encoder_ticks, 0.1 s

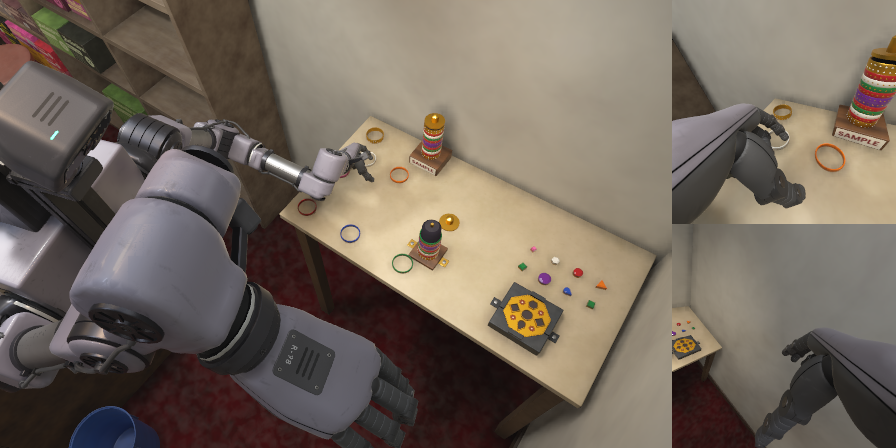R joints 118 -12 34 -2 -115 11, 602 -143 764, 0 0 -100, 100 0 0, 96, tips 15 -12 123, 26 105 124, 5 106 125, -16 106 122, -40 102 103. L joints -17 42 105 -5 -87 140, 366 597 79, 46 18 -87, 44 -90 4, 43, tips 15 -6 124, 24 -86 125, 5 -44 74, -11 -40 66, -27 -38 59. Torso joints 508. Base. Camera 674 -231 1222, -25 46 -85, 94 34 -9
3394,1914,2433,2026,737,2171,96,15,-12,123,26,105,124,5,106,125,-16,106,122,-40,102,103,1856,2520,3241,1995,1062,3642,43,15,-6,124,24,-86,125,5,-44,74,-11,-40,66,-27,-38,59,508,0,0,2048

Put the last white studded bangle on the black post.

3393,1914,2433,2026,737,2171,96,15,-12,123,26,105,124,5,106,125,-16,106,122,-40,102,103,1766,2621,3204,2068,1158,3730,43,15,-7,124,24,-86,125,5,-44,74,-11,-40,66,-27,-38,60,508,0,0,2048
